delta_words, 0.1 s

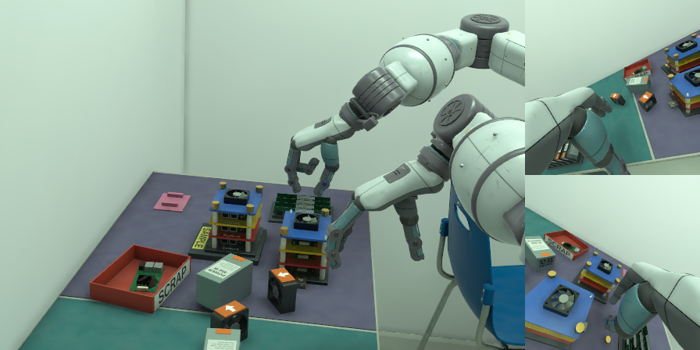R 128 553 1374, -5 100 1, -97 -5 24, 12, tips 21 35 153, 23 81 155, 9 54 93. L 215 516 1006, 0 100 0, 99 0 15, 119, tips 22 14 152, 30 -130 154, 6 -130 154. Camera 695, 2 36 93, 100 -5 0

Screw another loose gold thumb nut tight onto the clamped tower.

R right 16 down 12 away 45 ccw 5 open 1t500500500i501499500m500500500 L right 0 tipaway 0
